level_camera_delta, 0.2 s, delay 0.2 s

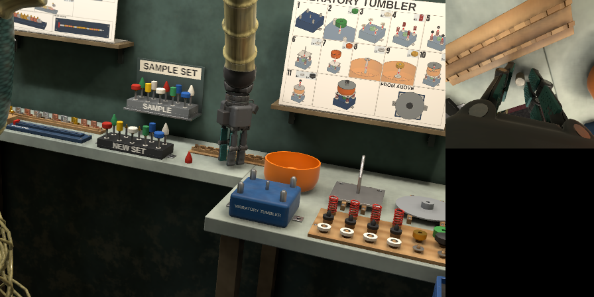R 64 495 1517, -1 100 0, 51 0 -86, 31. Camera 520, 2 30 95, 100 -8 0

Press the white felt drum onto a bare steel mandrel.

R499499499500500500469
